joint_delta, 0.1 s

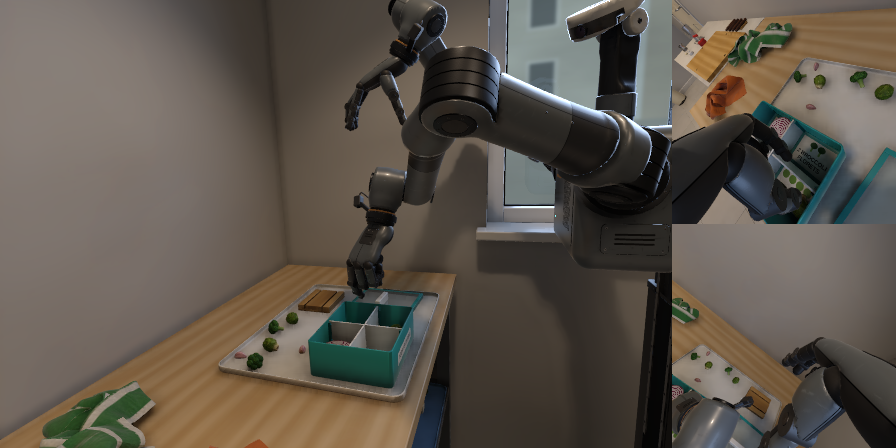R joints 115 42 -58 79 -99 102 -120, 502 51 478, 0 0 -100, 100 0 0, 96, tips 17 -13 122, 29 106 123, 6 107 125, -18 107 121. L joints 106 62 -107 124 88 -79 148, 508 129 128, -9 -26 -96, -37 -89 28, 20, tips 16 -22 123, 26 -72 125, 6 -44 74, -13 -40 66. Torso joints 670. Base. Camera 271 928 427, 35 -92 -19, -94 -35 -6

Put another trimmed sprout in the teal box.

R501500501499501501499500 L486430485406454517424501t500500500i500501500m500500500r500500500 T499 B500500500
